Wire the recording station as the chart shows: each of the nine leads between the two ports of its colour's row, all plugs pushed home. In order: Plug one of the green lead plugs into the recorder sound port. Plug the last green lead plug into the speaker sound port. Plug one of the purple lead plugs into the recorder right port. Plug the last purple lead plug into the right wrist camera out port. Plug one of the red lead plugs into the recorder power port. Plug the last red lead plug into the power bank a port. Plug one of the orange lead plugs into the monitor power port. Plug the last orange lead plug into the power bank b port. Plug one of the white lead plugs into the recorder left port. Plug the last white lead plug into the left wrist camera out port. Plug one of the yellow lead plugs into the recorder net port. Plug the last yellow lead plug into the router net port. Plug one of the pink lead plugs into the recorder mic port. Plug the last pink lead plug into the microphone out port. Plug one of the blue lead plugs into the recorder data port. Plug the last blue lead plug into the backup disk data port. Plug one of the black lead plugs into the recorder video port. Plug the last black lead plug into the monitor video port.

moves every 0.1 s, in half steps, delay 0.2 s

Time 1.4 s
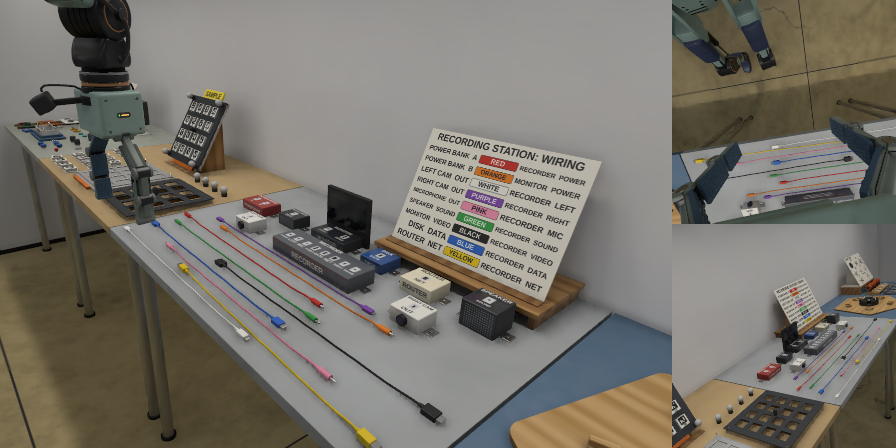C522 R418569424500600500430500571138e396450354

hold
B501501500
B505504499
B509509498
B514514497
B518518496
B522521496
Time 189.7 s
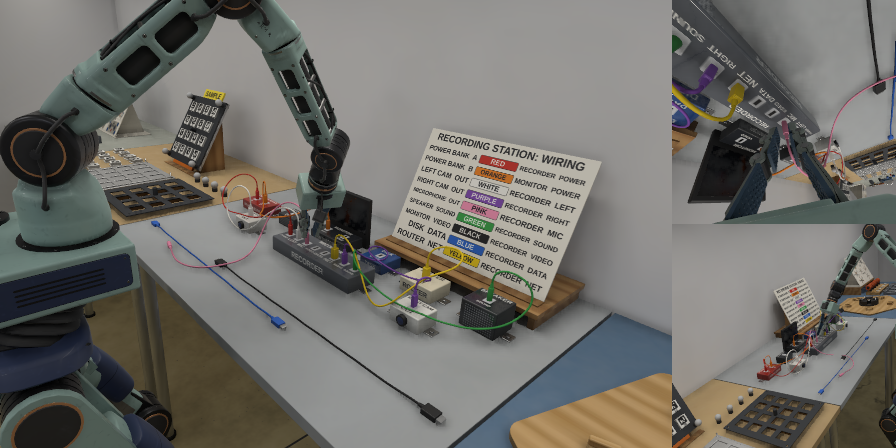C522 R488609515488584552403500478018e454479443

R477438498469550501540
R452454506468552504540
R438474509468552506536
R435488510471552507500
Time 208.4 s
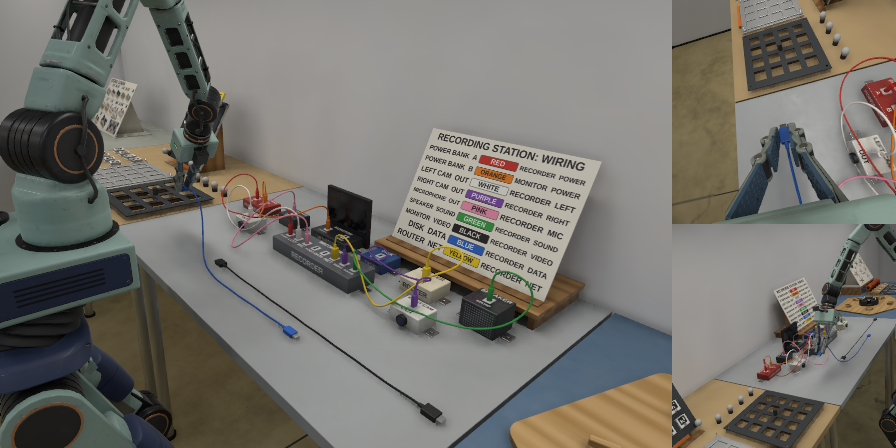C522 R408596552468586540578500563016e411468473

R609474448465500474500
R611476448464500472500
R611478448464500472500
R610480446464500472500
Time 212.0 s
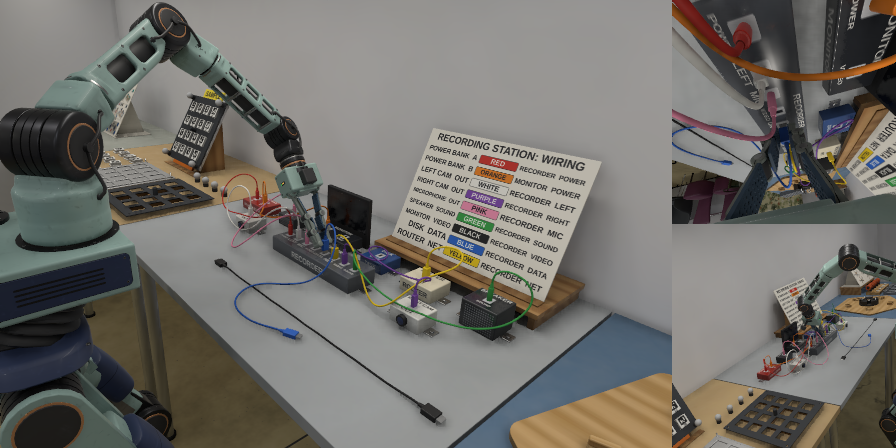C522 R495618513538581455577499563016e413505508

hold
hold
R500512500
R500518500
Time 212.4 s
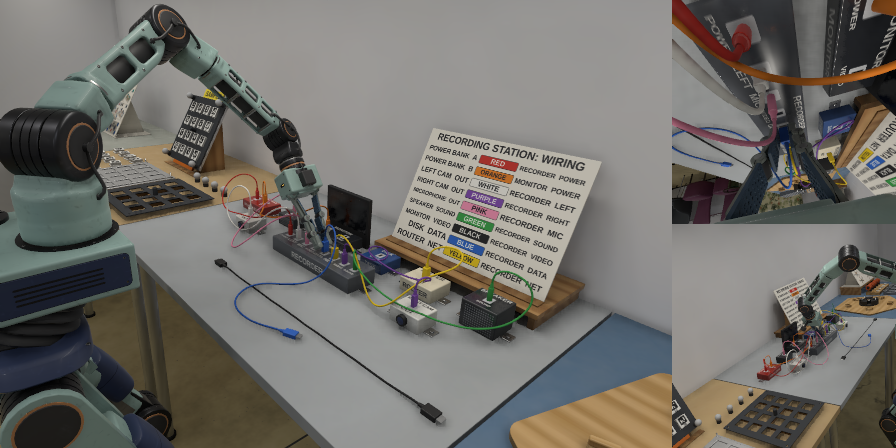C522 R495618513538581455578498563016e412505508

R500520500
R500518500
R500518500
R500516500
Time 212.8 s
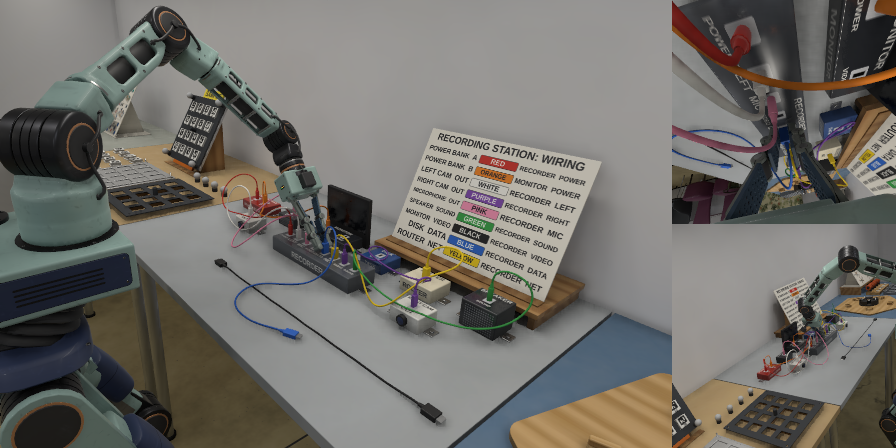C522 R495619513539581455578498563016e412506509

R500508500
R500500500
R500498500
hold
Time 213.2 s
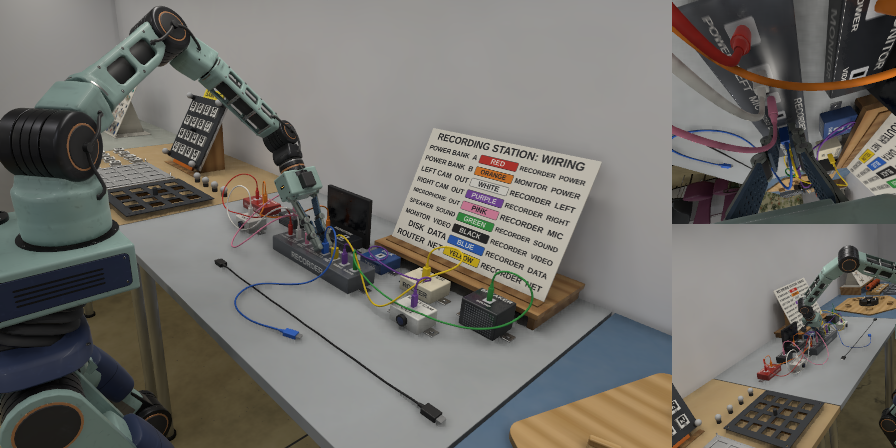C522 R495619513538581456578498563016e412506509

R500498500
hold
R500498500500500500515
R500498500498500500508
hold
R500500500500500500500
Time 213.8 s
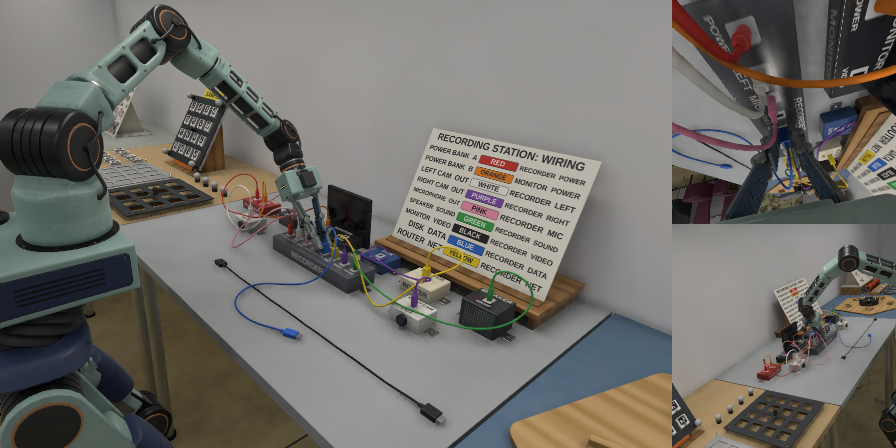C522 R495619513538581456577498563018e413505508

hold
hold
R492484508
R486464518500498500500
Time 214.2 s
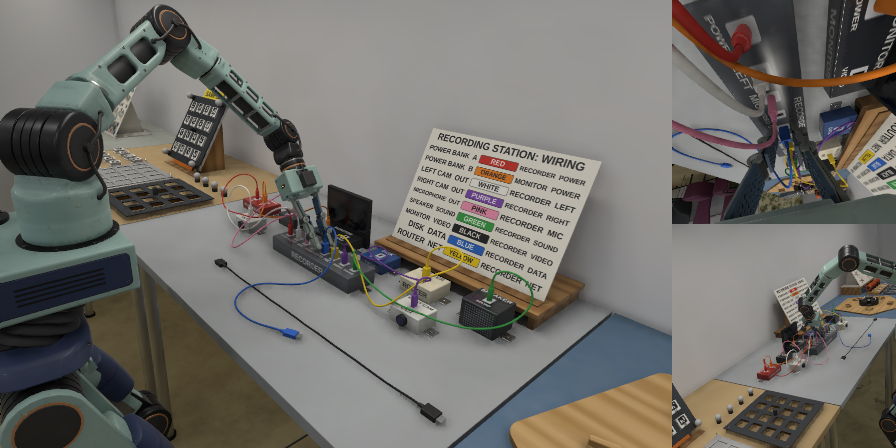C522 R495619513538581456577498563024e413505508

R483446523505486505500
R483438521509474510500
R486434518514460515500
R489436513515450519500
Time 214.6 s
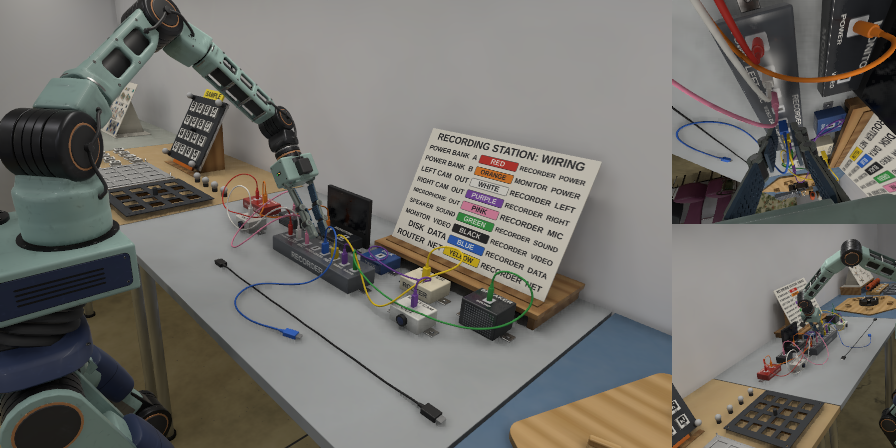C522 R491608517539584463571499571024e409495503

R493440504514448523500
R492448494513448526536
R490460478511446528500
R486474462507446529500
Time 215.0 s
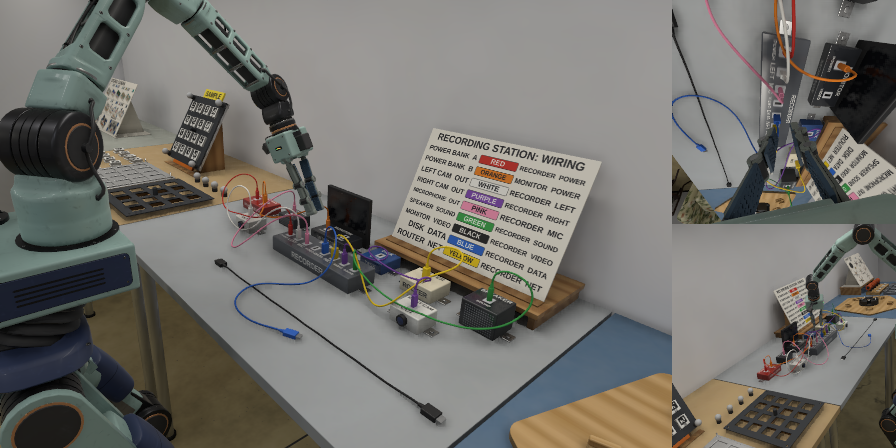C522 R489595518535593487538499593026e413475484

R485486456503444530500
R485494456501444529500
R483498455499446529500
R483502455497446530500
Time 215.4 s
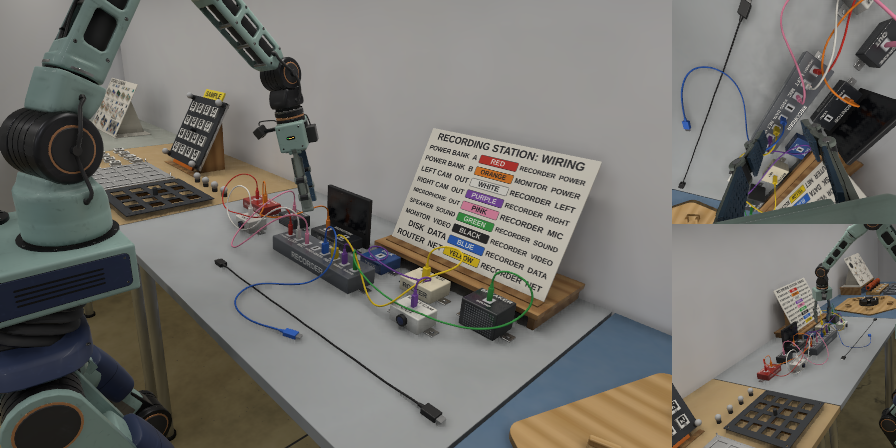C522 R486591510517599501496499600060e422467465

R484504454493444531500
R487504456491446529500
R485506456486446526500
R485508456484446525500
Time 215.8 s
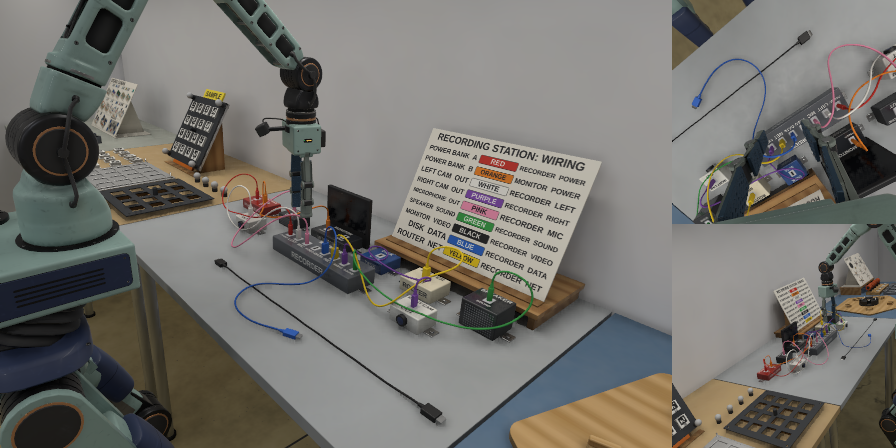C522 R483591500495600499456499590060e431468458

R487508456483446523500
R487508456480446519500
R487508456478446518500
R487508458477446514500
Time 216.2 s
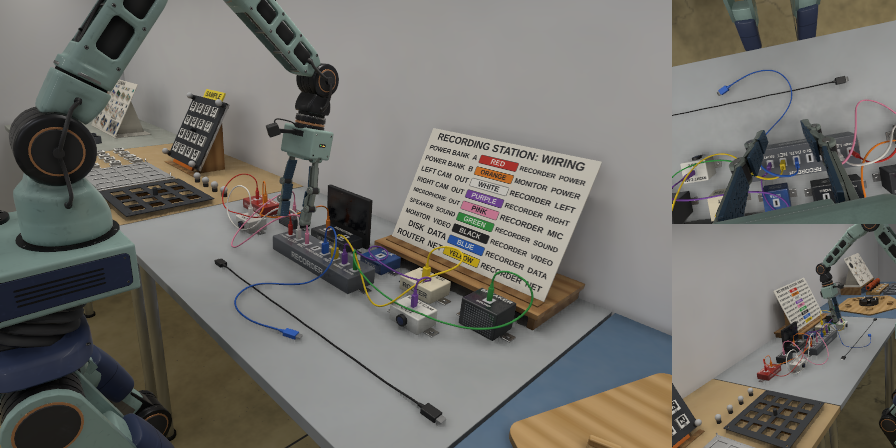C522 R479593490483597481423499564060e437472460

R486512454474446513500
R486512454472446511500
R489514455471446507500
R489514455472446503500
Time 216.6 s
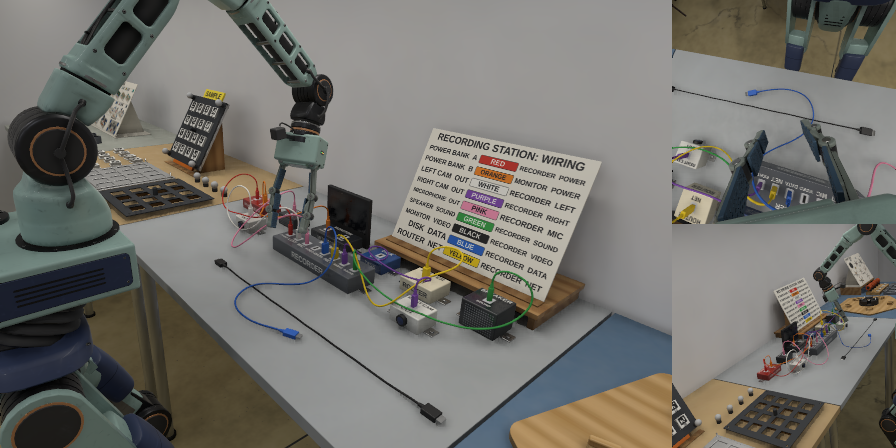C522 R477595480487589456404499528060e439475465

R486518454471446501500
R489520455471446499500
R489524455472446495500
R488530453473446492500
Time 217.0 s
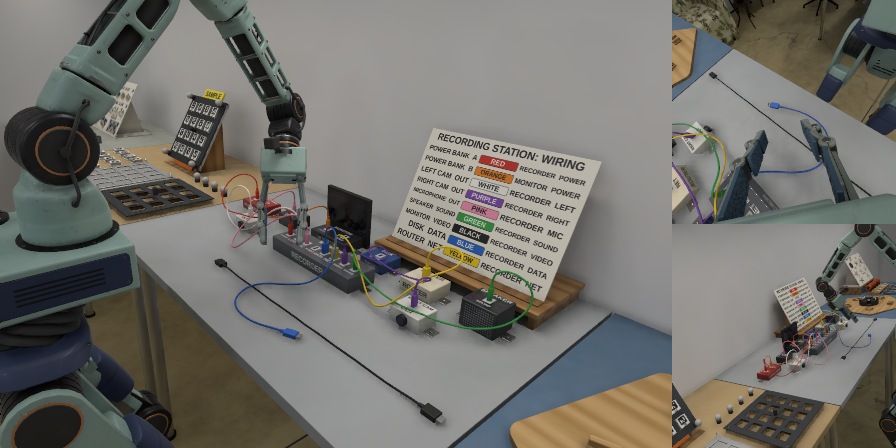C522 R474599470508577437401499486060e435476472

R487536456475446490500
R487542458476448487500
R489544464483460488500
R491546471490474492500
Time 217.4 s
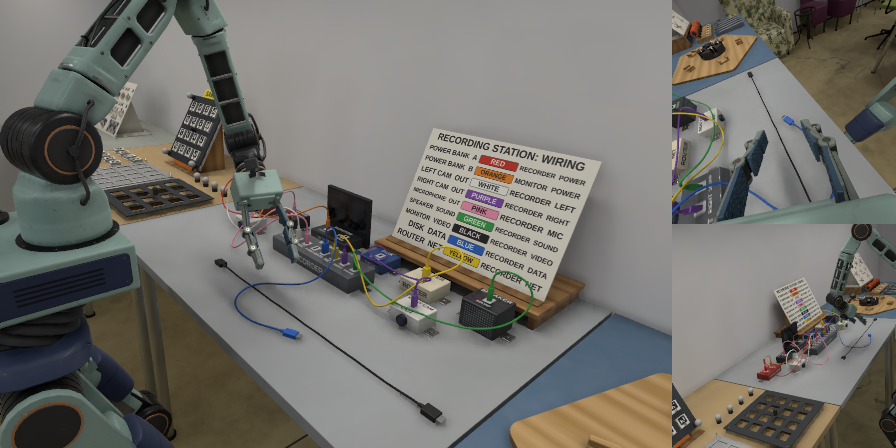C522 R472607459541562433415500448060e428480483

R493542479495486495500
R494534485
R496522491
R497512495
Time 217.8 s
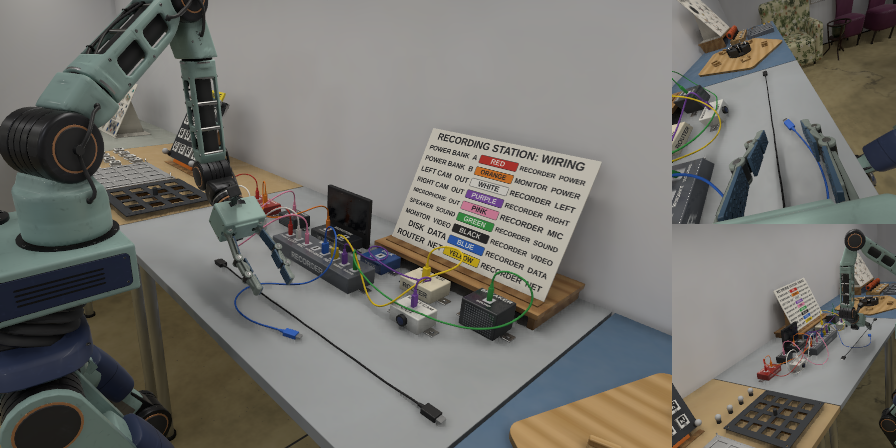C522 R470616454552557436422500437060e427489493

hold
R500502500
hold
hold
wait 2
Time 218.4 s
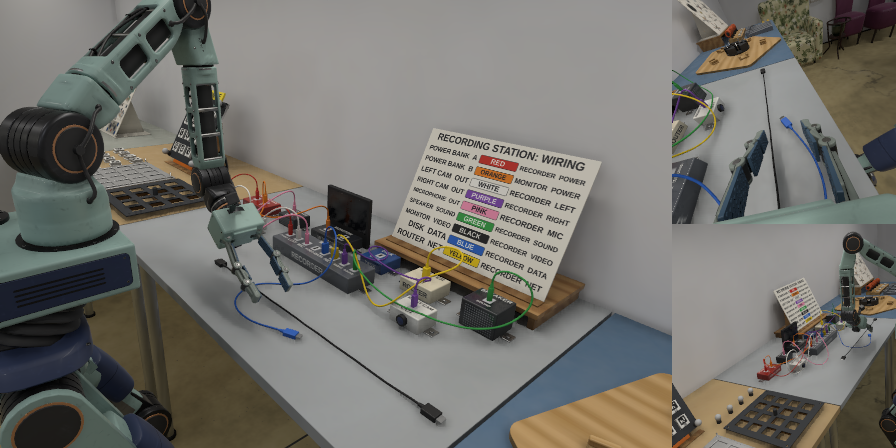C522 R470618454551557436422500438060e427491493

hold
R506496490500498500500
R512494481500496500500
R520496466500494500500
R529500458500492500500
R522502466500494500500
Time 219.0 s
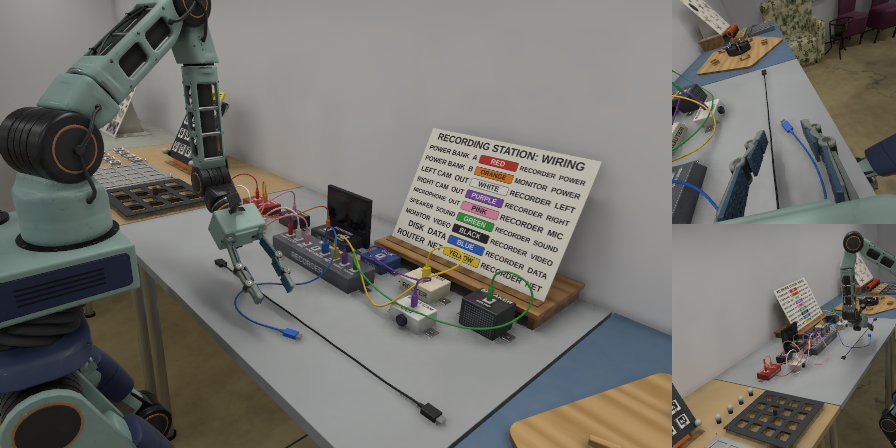C522 R472617449553557437424500435060e428490492

R511504479
R506504490500498500500
hold
hold
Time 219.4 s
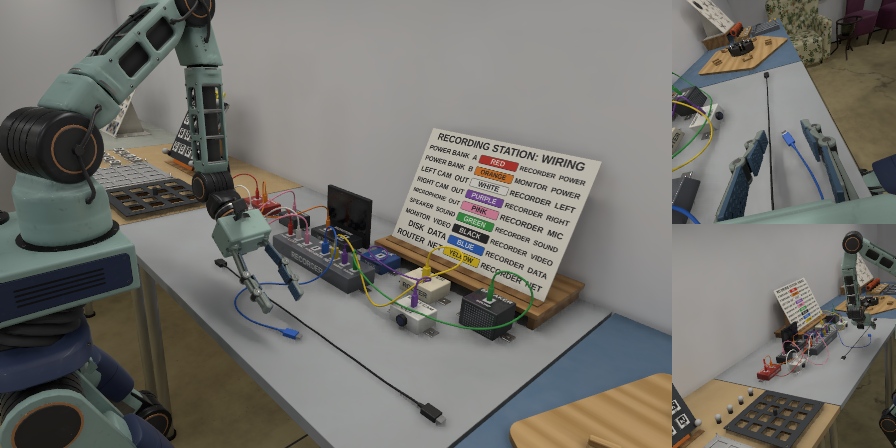C522 R476618444555557439426500433060e430490492

R500500500
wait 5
R503510495500500500470
R508520490
R510528489
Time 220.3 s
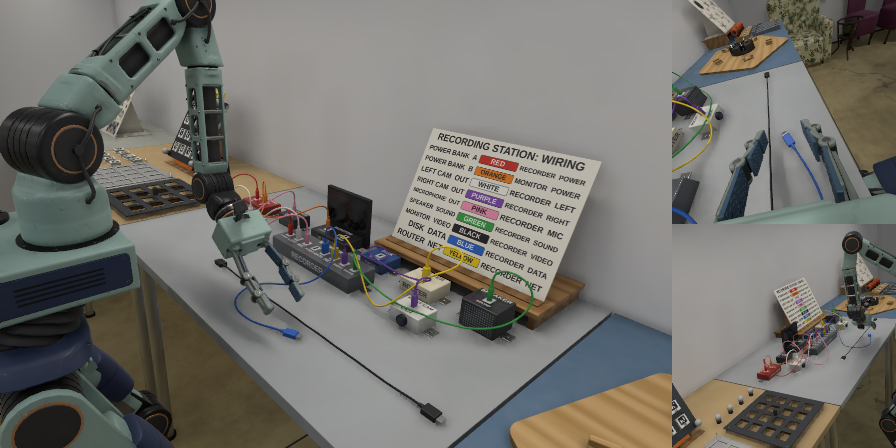C522 R476618443555557439426500433059e430491493

R508534490
R506536492
R506534492
R505528495
